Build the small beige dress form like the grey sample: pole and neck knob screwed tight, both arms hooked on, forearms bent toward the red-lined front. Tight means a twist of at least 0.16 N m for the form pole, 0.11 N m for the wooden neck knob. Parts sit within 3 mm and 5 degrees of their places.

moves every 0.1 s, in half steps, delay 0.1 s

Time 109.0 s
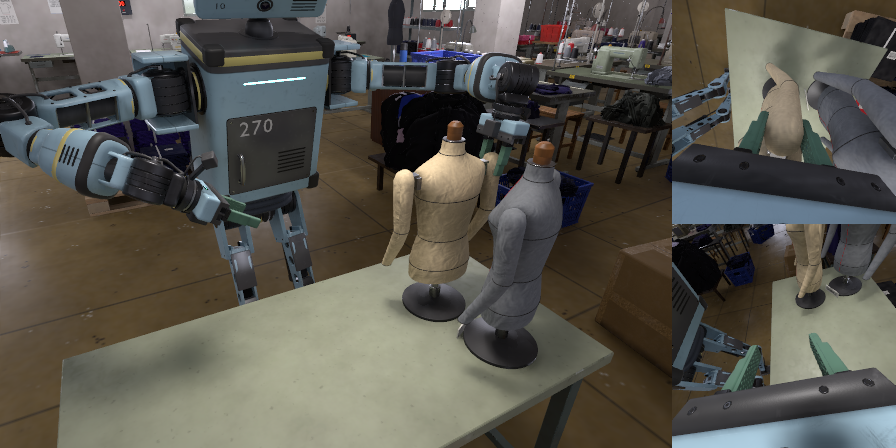C529 R456607451569555547555504416068e347557448 L595599497485599493545500411043e584555574

hold
hold
hold
L502492499500500500517
L503480501
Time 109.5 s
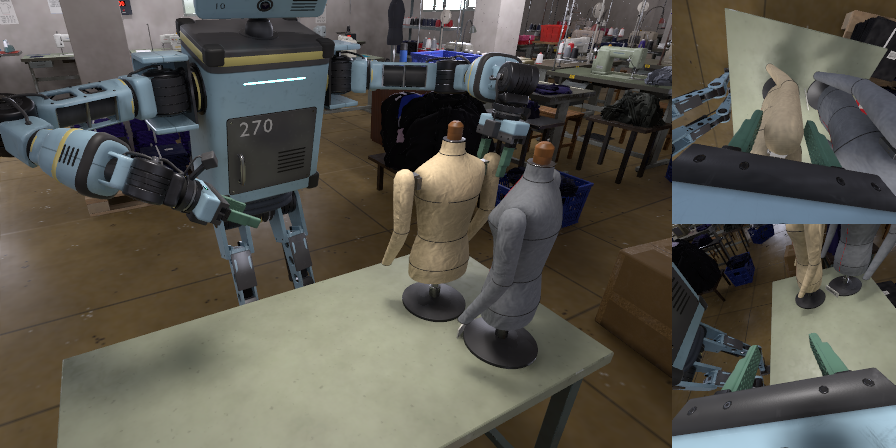C529 R456607451569555547555504416068e347557448 L595599497485599493545500411065e584555574

L506458506
L511434512
L516424528
L517424550
L517438562
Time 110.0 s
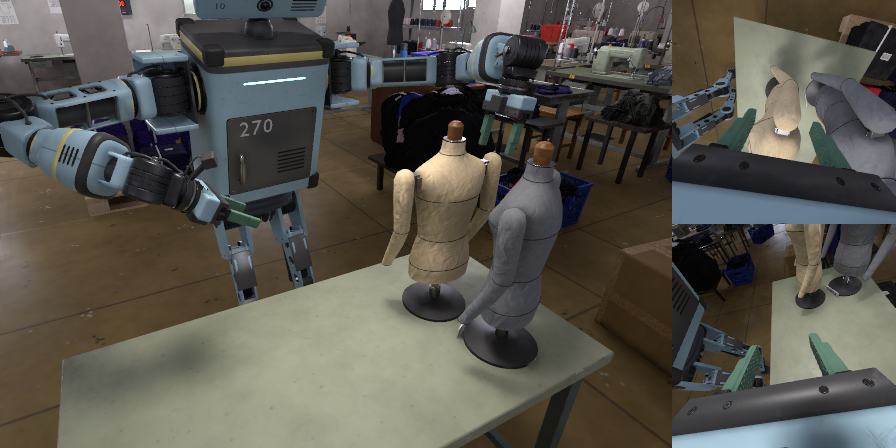C529 R456607451569555547555504416068e347557448 L598583502485599492545500411075e584550575

L514460561
L510480547
L505492525
L500498509
hold
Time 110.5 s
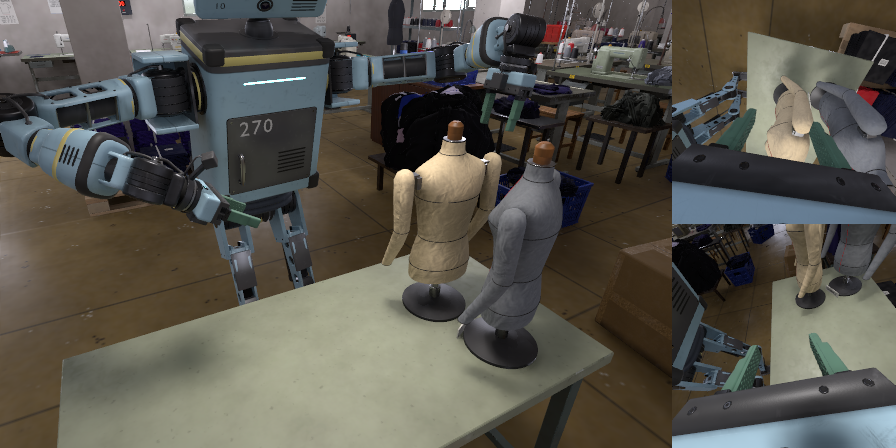C529 R456607451569555547555504416068e347557448 L601575514485599492545500411075e585548585

hold
hold
hold
hold
hold
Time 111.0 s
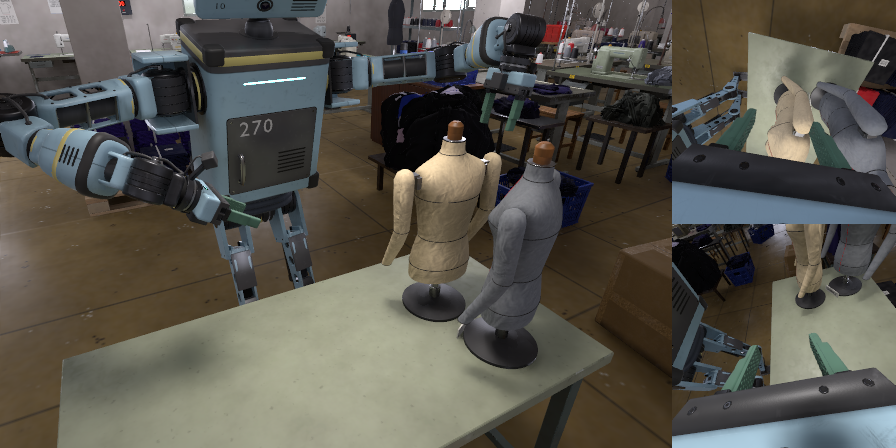C529 R456607451569555547555504416068e347557448 L601575514485599493545500411075e585548586

hold
hold
hold
hold
hold
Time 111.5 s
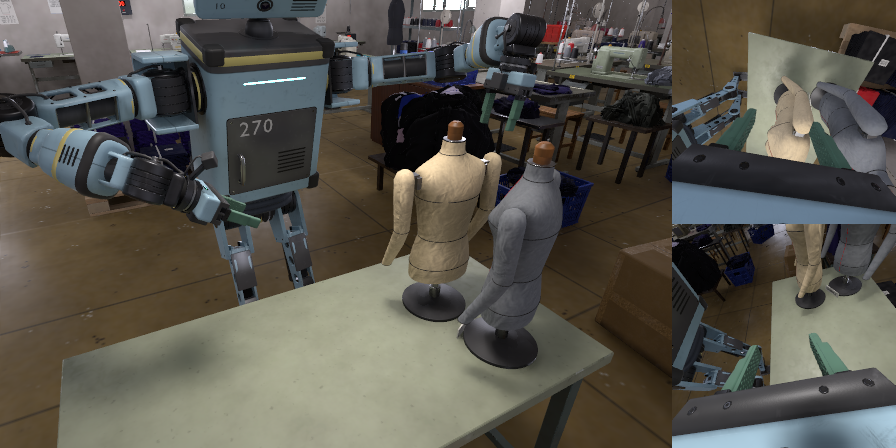C529 R456607451569555547555504416068e347557448 L601575514485599493545500411075e585548585

done
